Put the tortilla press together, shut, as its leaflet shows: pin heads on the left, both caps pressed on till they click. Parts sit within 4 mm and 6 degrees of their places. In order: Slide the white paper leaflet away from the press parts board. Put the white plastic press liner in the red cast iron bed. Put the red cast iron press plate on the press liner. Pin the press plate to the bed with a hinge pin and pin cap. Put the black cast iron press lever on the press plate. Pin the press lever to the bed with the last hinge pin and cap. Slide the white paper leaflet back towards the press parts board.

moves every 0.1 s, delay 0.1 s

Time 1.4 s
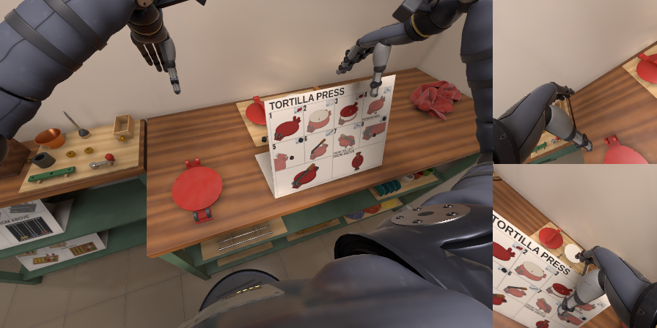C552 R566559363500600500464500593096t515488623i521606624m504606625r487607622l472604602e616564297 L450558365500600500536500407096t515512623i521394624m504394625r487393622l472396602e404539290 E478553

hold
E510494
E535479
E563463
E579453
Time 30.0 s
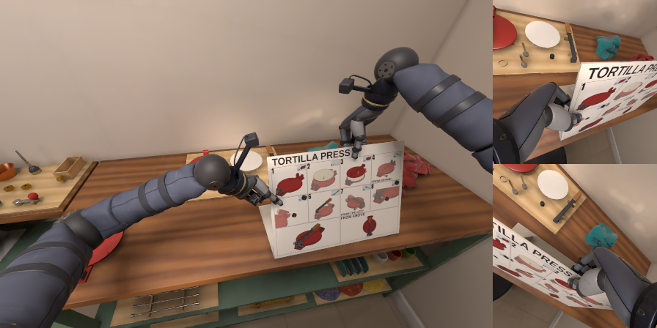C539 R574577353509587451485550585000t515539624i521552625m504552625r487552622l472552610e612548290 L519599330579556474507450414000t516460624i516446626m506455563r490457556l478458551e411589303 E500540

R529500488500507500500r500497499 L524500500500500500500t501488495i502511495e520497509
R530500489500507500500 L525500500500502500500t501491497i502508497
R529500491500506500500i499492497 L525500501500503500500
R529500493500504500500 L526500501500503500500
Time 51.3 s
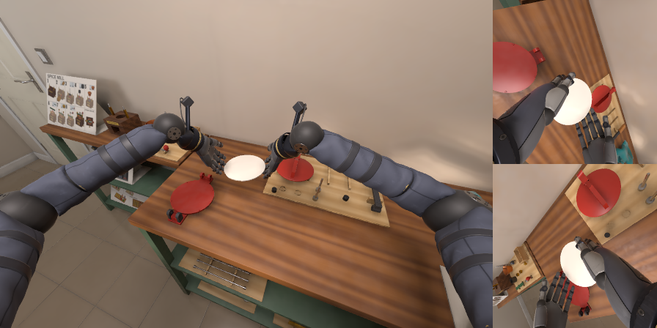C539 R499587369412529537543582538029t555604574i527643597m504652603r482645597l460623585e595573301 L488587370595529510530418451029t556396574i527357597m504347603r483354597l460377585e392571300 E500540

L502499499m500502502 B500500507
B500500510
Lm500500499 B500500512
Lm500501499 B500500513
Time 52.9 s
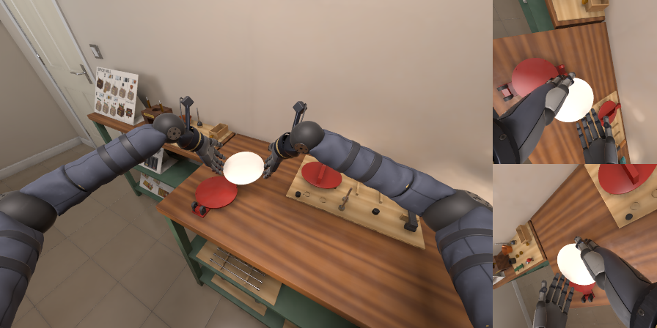C539 R499587369412530537543582538029t555604574i527643597m504652605r482645597l460623585e595572301 L488587370595530510531418451030t556396574i527357597m504346600r482354595l460377585e392571300 E500540

Rm499499500 Lr501504505 B500500501
Rm499499499 Lr501505505 B500500503
Rm499500498 Lm500505506r501505506 B500500505
Rm499501497 Lm500505507 B500500507
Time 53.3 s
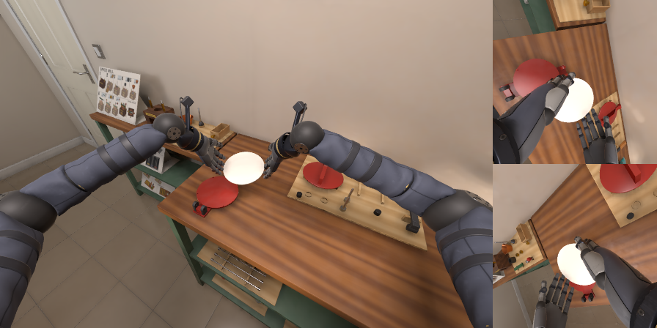C539 R499587369412530537543582538029t555604574i527643597m504652604r482645597l460623585e595572301 L488587370595530510531418451030t556396574i527357597m504346601r482354596l460377585e392570300 E500540

Rm499501496 Lm500505507 B500500510
Rm499502496 Lm500505506 B500500512
Rm500501496 Lm500505505 B500500513
Rm500500497r500499502 Lm500506506r500503503 B500500515
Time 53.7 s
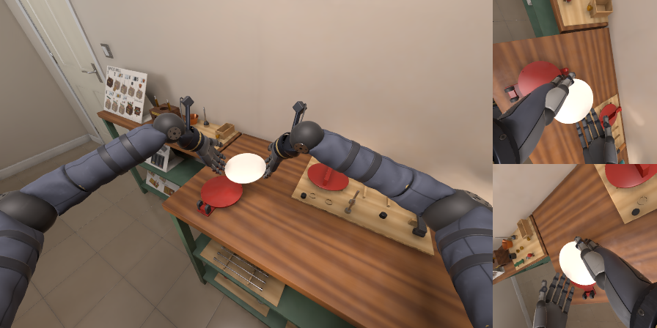C539 R499587369412529537543582538031t555604574i527644597m504655599r482646596l460623585e594573301 L488587370595529510530418451029t556396574i527357597m504348605r483357600l460377585e392571300 E500540

Rm500499500r500499502 Lm500503503 B500500516
Rr500499502 B500500516
Rm500499502r500498503 Lr500501501 B500500516
Rm501499503r500497505 Lr500501500 B500500517
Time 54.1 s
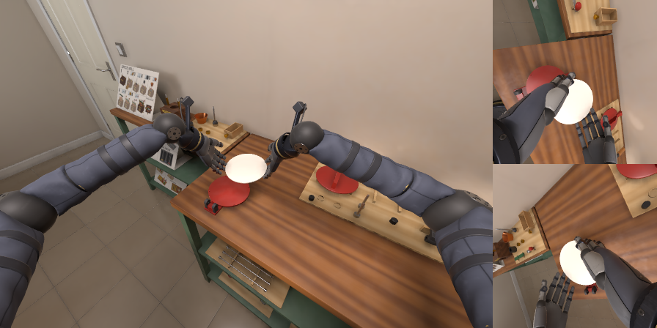C539 R499587369412529537543582538031t555604574i527644597m504655597r482648594l460623585e595573301 L488587370595529510530418451028t556396574i527357597m505349605r483358600l460377585e392571300 E500540

Rm501498503 Lm499502502 B500500516
Rm501498503r501495506 Lm499502501r499500499 B500500514
Rm500498503r501494507 Lm499501501 B500500513
Rm500498503r501493507 Lm499501501r499500501 B500500511
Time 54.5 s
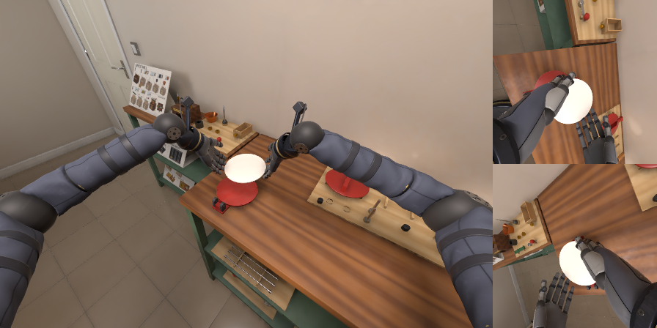C539 R499587369412529537543582538030t555604574i527644597m505653600r482645597l460623585e595573301 L488587370595529510530418451029t556396574i527357597m504347602r483356597l460377585e392571300 E500540

Rm500499502r500498502 Lr500500501 B500500509
Rm500500501 B500500507
Rm500501499r500501498 Lm500505505r500504505 B500500505
Rr500501497
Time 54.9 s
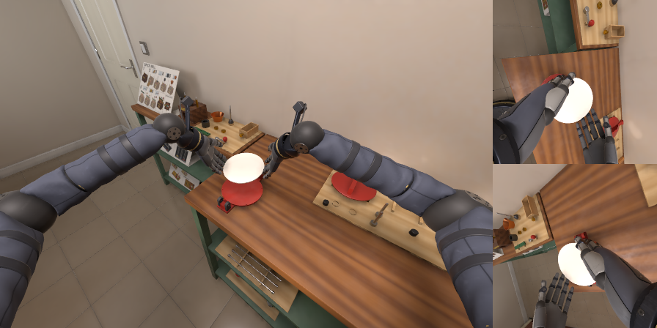C539 R499587369412530537543582538029t555604574i527644597m505653602r483642601l460623585e595572301 L488587370595529510530418451030t556396574i527357597m504345600r482353595l460377585e392571300 E500540

Rr500501497 Lm500505506 B500500502
Rr500500497 Lr500504504 B500500503
Lm499505506 B500500503
Rr500499498 Lr500504504
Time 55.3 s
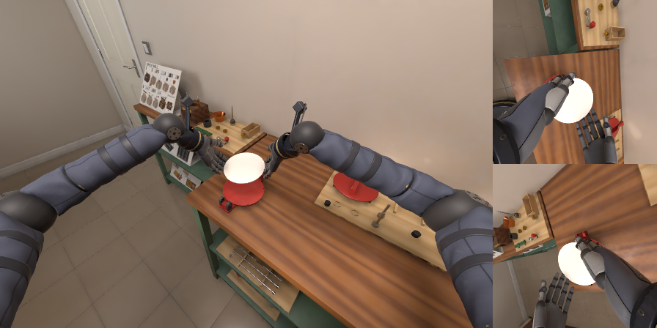C539 R499587369412529537543582538030t555604574i527644597m505653601r483645598l460623585e595573301 L488587370595529510530418451029t556396574i527357597m505347603r482355598l460377585e392571300 E500540

Rm500499502r500498500
Rm500499502r500500499 Lm500503503
Rm500499502 Lm500502502
Rm500497504r499501499 Lr500501501
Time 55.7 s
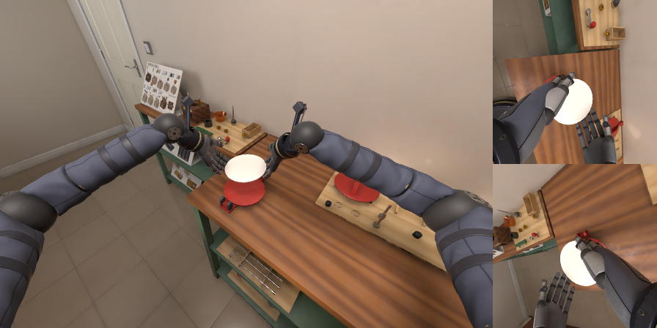C539 R499587369412529537543582538031t555604574i527644597m505656599r483643596l460623585e595573301 L488587370595529510530418451029t556396574i527357597m504348604r482357599l460377585e392571300 E500540

Rm499496505r500499502 Lm500501501
Rr500500503
Rm499495506r500500502
Rm500495506 Lm501501502r501501501
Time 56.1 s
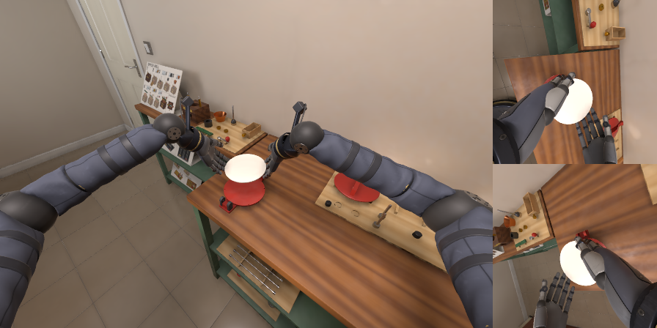C539 R499587369412529537543582538031t555604574i527644597m504655600r482644597l460623585e595573301 L488587370595529510530418451029t556396574i527357597m504347603r482356598l460377585e392571300 E500540

R500500500500500500500r500499502 L500500500500500500500
R500503500m500495505 L500503499m501502502
R499518499r500501500 L500517499
R499533498 L501532498m500504504
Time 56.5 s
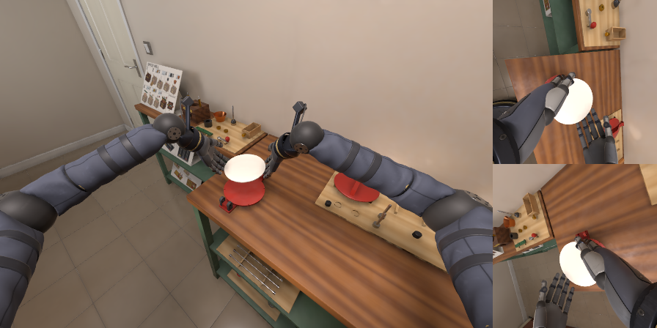C539 R499588369412530537543582538029t555604574i527644597m505652603r482644598l460623585e595574300 L488588370595530510531418451029t556396574i527357597m505347603r483356598l460377585e392572300 E500540

R499539498 L501540498m500502501r500502502
R500538499m499499502r501497502 L501539499
R500532499r501497503e501513494 L501532499
R499524499r501498501e501508496 L501524499m499502502r500501502
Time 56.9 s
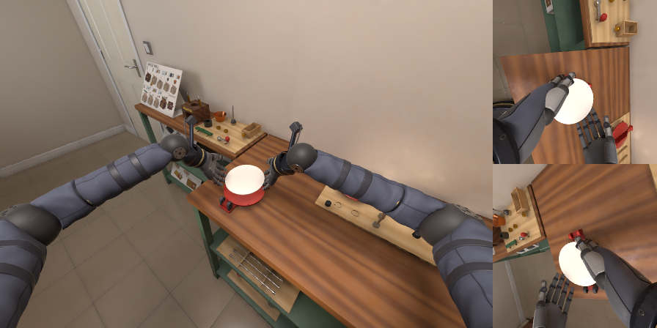C539 R499605368412530537543582538029t555604574i527644597m504652603r482644599l460623585e595582297 L488605370595530510531418451029t556396574i527357597m505348602r483356598l460377585e392580297 E500540

R499515500r500502498 L501516499
R499509500m500499501r500502497 L501509499m499502503
Rr500502498 L501505500
hold
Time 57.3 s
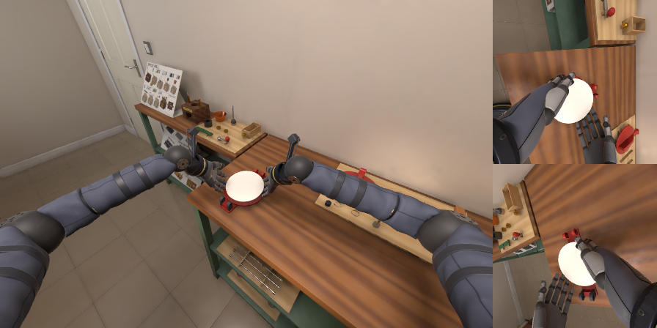C539 R499610368412529537543582538030t555604574i527644597m505653602r483645597l460623585e595584297 L488610370595530510531419451029t556396574i527357597m505348603r484356599l460377585e392581297 E500540

Rm498498502r499500501 Lm499500501r498500500
Rm498498502r499500500 Lm499500500
R500502501 Lr497500500
R502503501r498501498 L500505501m500500499r497500500
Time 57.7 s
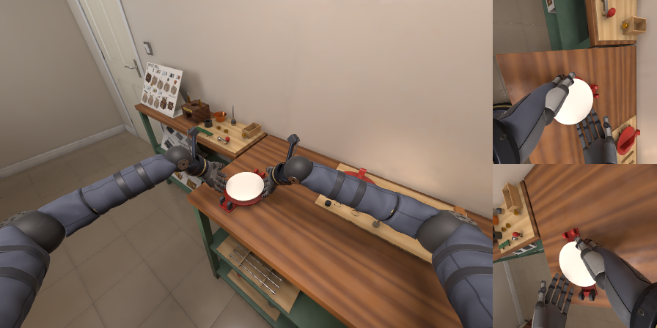C539 R499610368412530537544581538029t555604574i527644597m505653602r483645598l460623585e595583297 L488610370595531510532419451029t556396574i527357597m504348603r484356599l460377585e392581297 E500540

R504504501m498499501r498501499 L498506502r497500499
R505504502 L497506502r496499499
R506504502m497500500 L497506502m500499499r496499498
L497505502r496497497
